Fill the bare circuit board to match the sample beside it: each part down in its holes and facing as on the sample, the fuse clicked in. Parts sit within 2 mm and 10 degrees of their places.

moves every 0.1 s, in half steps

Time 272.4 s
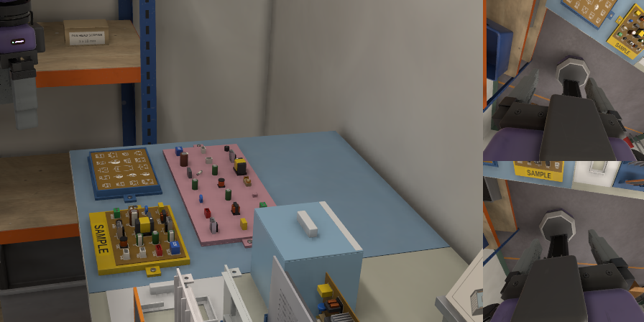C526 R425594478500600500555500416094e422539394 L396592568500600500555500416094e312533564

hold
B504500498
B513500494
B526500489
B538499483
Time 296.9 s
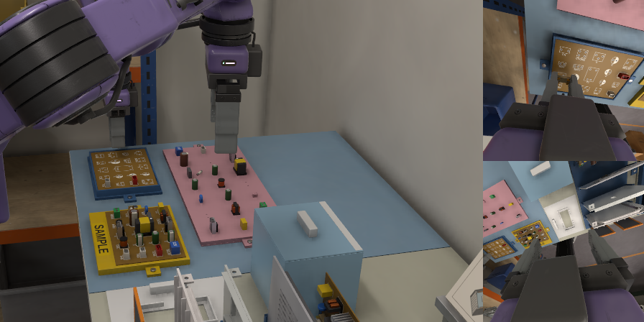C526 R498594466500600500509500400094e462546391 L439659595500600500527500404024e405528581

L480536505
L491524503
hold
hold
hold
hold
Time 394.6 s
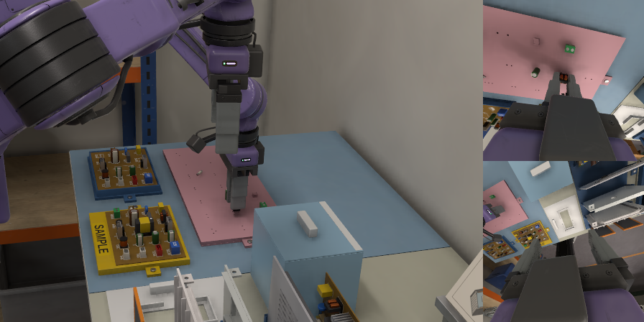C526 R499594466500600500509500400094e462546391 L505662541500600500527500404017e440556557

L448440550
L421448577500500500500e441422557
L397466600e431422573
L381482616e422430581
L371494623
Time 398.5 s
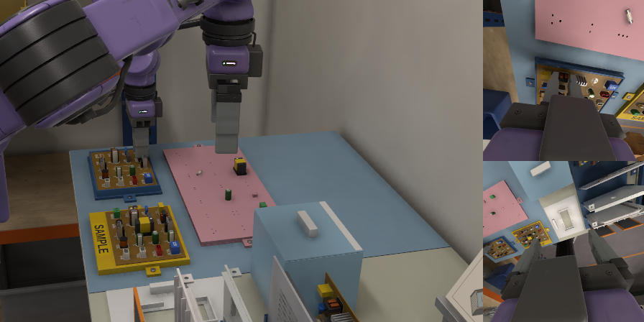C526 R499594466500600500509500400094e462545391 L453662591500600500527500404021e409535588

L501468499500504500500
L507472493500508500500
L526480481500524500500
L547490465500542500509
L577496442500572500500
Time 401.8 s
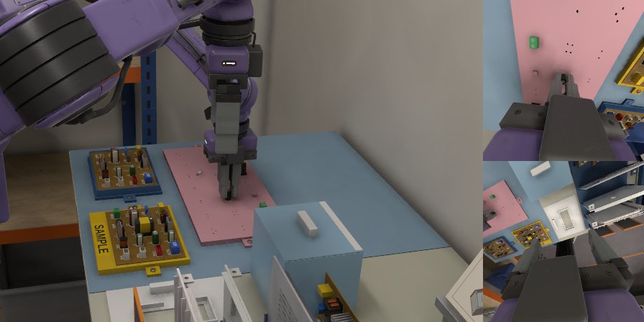C526 R499594466500600500509500400094e462545391 L501665554500600500404500473011e436564580

L496456501500492500500
L490442504500480500500
L479440510500460500500
L469448517500436500500
L456466521500410500500e467440501
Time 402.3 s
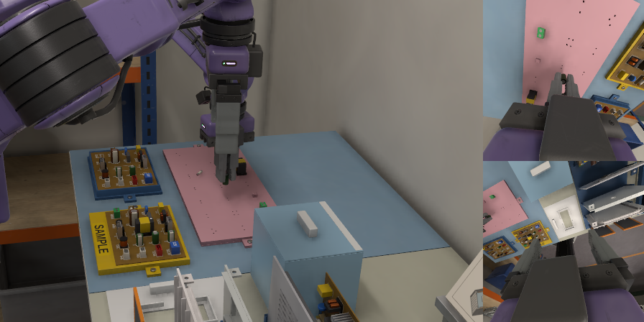C526 R499594466500600500509500400094e462545391 L499655555501600500410501457011e433555581

L447480526500390500500
L439492529500376503500
L436496532499368501500
L433498532500364503500
L433500532500362500500
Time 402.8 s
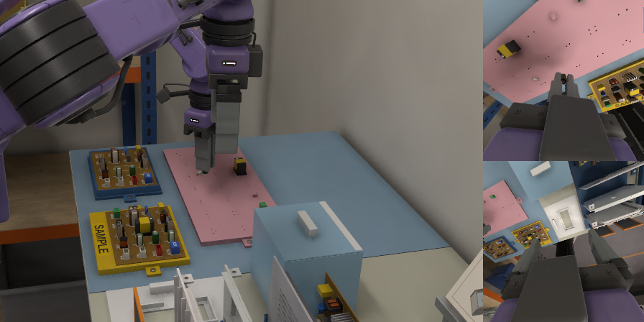C526 R499594466500600500509500400094e462545391 L488653560501600500466500406011e426543578

L432500533501362501500e471446461
L433500534500362500500
L433498534500362500500
L434498533500362500500
L433498532500362500500
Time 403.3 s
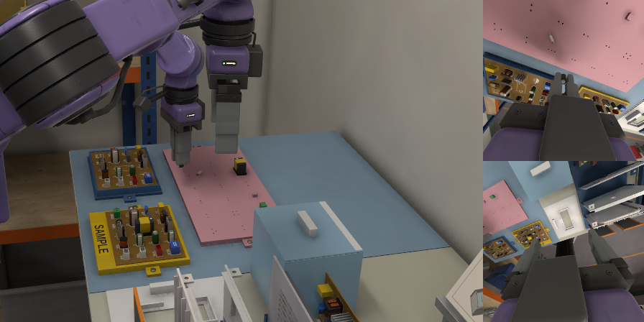C526 R499594466500600500509500400094e462545391 L475653566501600500554500416011e421534570

L433500532500364500500
L434500533500364500500
L436502532500368500500
L442508529500380500500
L450516523500396500500
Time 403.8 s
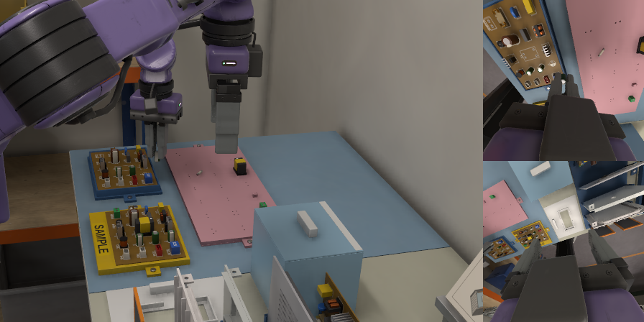C526 R499594466500600500509500400094e462545391 L463653572500600500599500489011e418528561

L464530518501422501500
L474538514501446501500
L486540508500470500500
L493534504500484500500
L496524501
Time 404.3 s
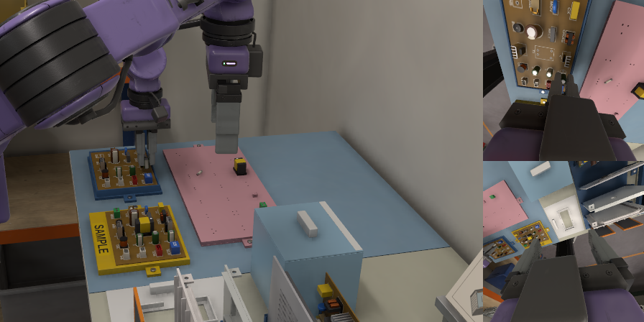C526 R499594466500600500509500400094e462545391 L458660574500600500597500526011e421530559

L499512501500498500500
hold
hold
hold
L500502500
L499504499
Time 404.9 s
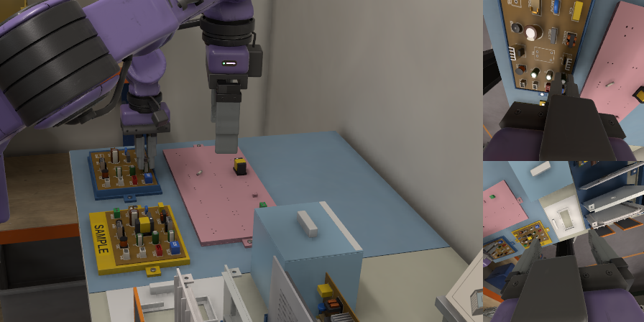C526 R499594466500600500509500400094e462545391 L458661575500600500596500527011e422531560

L500506497
L499508499
L500510500
L500510500
hold
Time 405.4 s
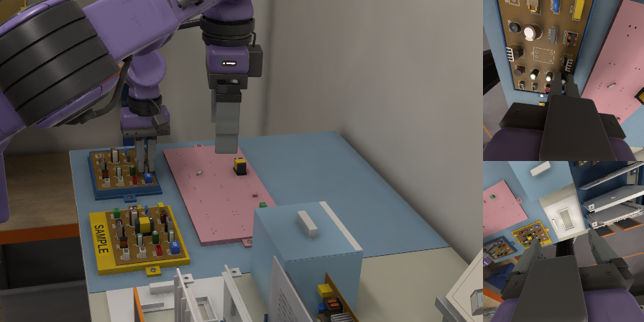C526 R499594466500600500509500400094e462545391 L458663574500600500596500527011e423532560

hold
hold
hold
L500504500500500500510
L500504500500500500504
hold
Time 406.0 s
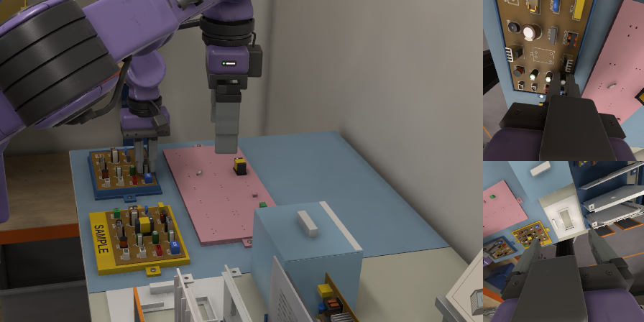C526 R499594466500600500509500400094e462546391 L458663574500600500596500527015e424533560

L500500500
L500494500
L500488500
L500480500
L503470500
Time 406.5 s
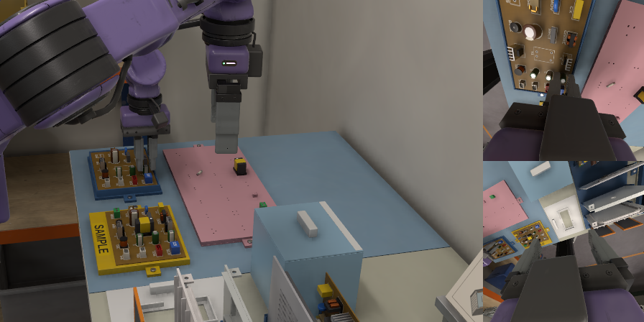C526 R499594466500600500509500400094e462545391 L458662574500600500596500527015e423532560

L514466503
L531468506e490492501
L558476511
L586486517
L616494524500500500525
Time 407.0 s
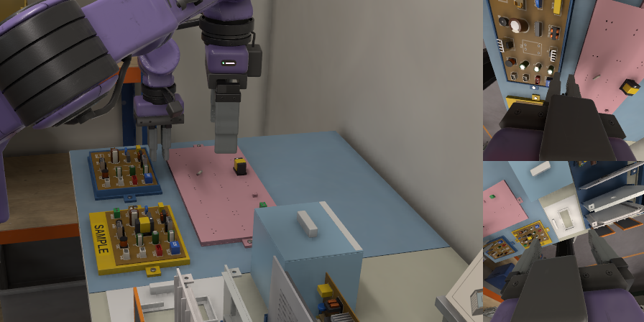C526 R498594466500600500509500400094e462545391 L467657576500600500596500527015e422531560

L640498529
L657498532
L659500532
L649502530
L630504527
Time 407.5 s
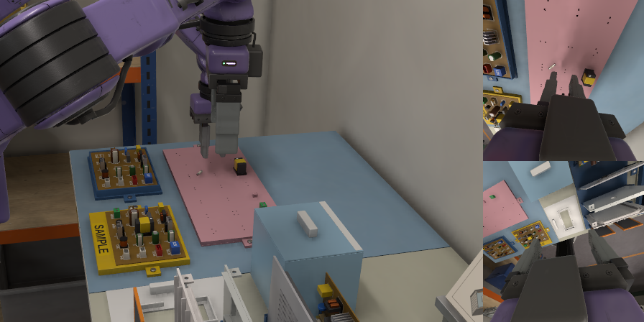C526 R499594466500600500509500400094e462545391 L495657582499600500596501527039e434545562

L603508520
L572510514
L545512509
L524512505
L511510503
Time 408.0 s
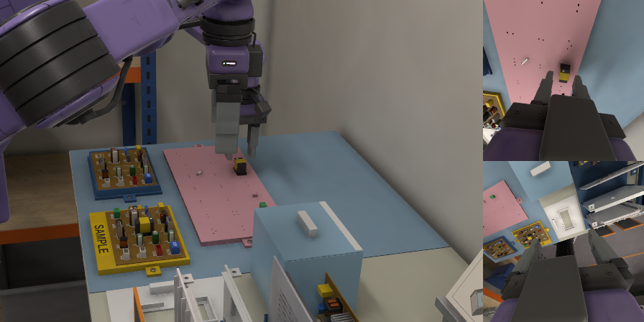C526 R499594466500600500509500400094e462545391 L507659584500600500596500527040e440557564

hold
hold
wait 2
L500508500
L500518500
L500524500
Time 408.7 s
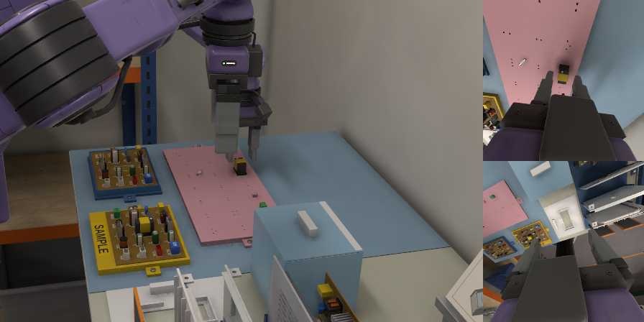C526 R499594466500600500509500400094e462545391 L508660584500600500596500527040e440559564

L499524501
hold
L500508500500500500475
hold
L499502499
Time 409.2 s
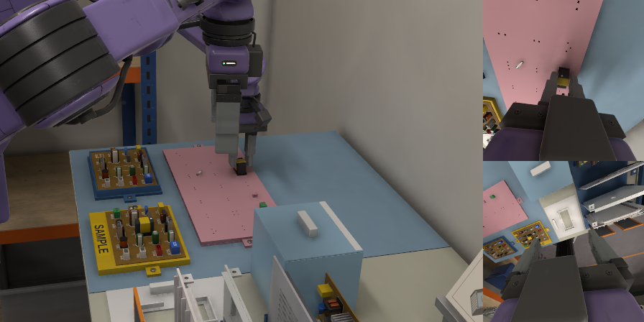C526 R499594466500600500509500400094e462545391 L508663585500600500596500527021e441561564

hold
L499500499
L500490500500500500492
L497476500500502500500
L492454500500506500500
L479440498500516500500
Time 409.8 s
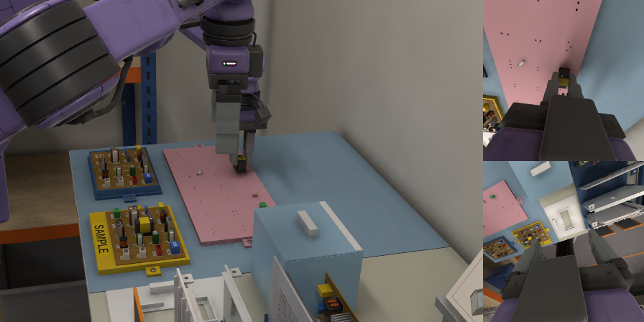C526 R499594466500600500509500400094e462545391 L507661584500600500597500526021e440558564

L458440497500532500500
L431448495499548501500
L401466493499570501500
L373480492499590501500e425410534
L350492489499608501500e413412545
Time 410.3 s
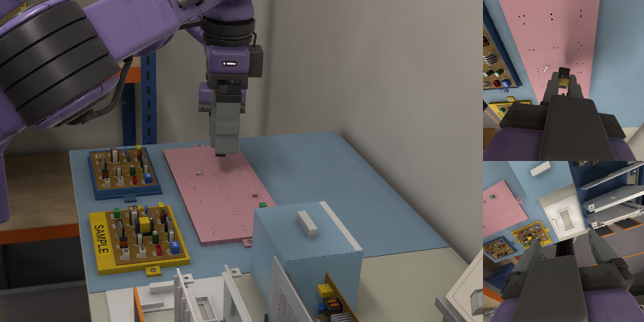C526 R499594466500600500509500400094e462545391 L494652584501600500600500494021e431543566

L333496486499620501500e402418554
L326498485499626501500e396426554
L326500485499626501500e393438554
L339500483500618503500e399450548
L357502485500604503500
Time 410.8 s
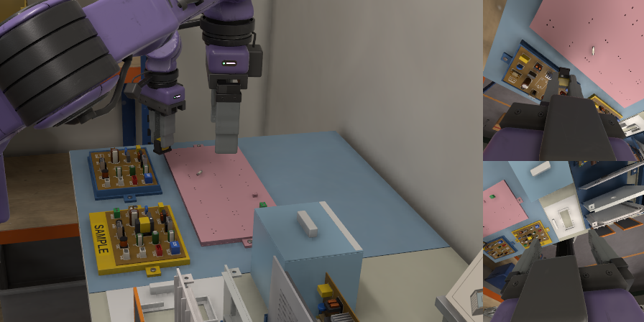C526 R499594466500600500509500400094e462545391 L463651582501600500566500425021e412529575

L386510488500584503500
L412520490499564501500
L442532495499542501500
L466540497500526500500
L484540498
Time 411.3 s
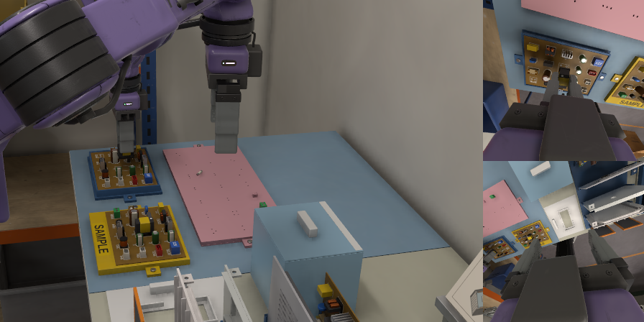C526 R498594466500600500509500400094e462545391 L446655580500600500529500404021e404527580

L493534498
L497522500
hold
hold
hold
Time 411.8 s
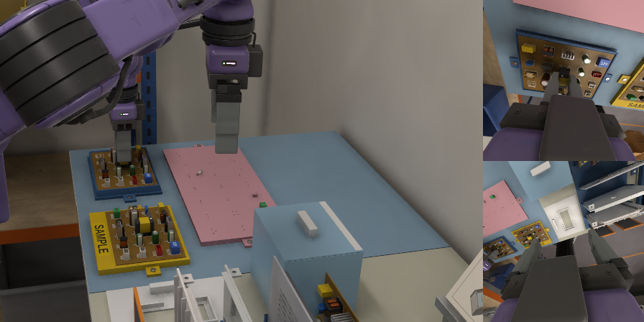C526 R499594466500600500509500400094e462545391 L445659580500600500526500404021e408529580

hold
L500502500
hold
L500506500
L500508500
L500510500
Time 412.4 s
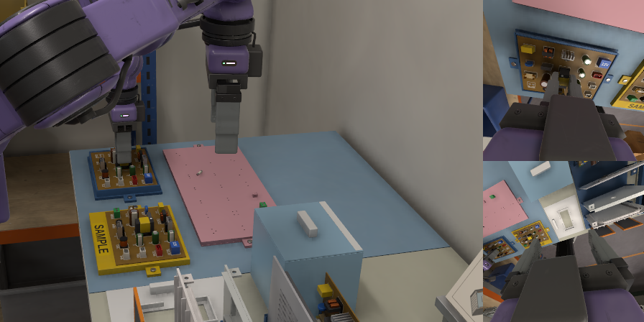C526 R499594466500600500509500400094e462545391 L445660580500600500527500404021e409529580

L500510500
hold
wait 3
L500500500
hold
hold
